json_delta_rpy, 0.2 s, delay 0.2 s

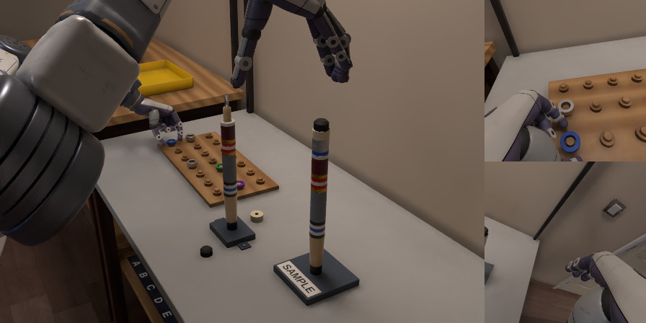R 556 -188 1226, 0 0 -100, 100 0 0, 96, tips 15 -12 123, 21 106 124, 4 106 125, -13 107 122, -28 104 102. L 447 692 774, 23 -45 -87, -89 -45 0, 26, tips 15 -18 125, 15 -75 125, 7 -44 74, -10 -40 66, -21 -39 59. Base. Camera 386 -806 1424, 16 88 -44, 98 -19 -3

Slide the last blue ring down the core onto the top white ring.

{"left": {"position": {"x": -0.1, "y": -0.5, "z": 0.0}, "grip": 0.00, "thumb": {"thumb_x": 0.0, "thumb_y": -2.9, "thumb_z": 0.1}, "index": {"index_x": 0.5, "index_y": 1.5, "index_z": 0.1}}}
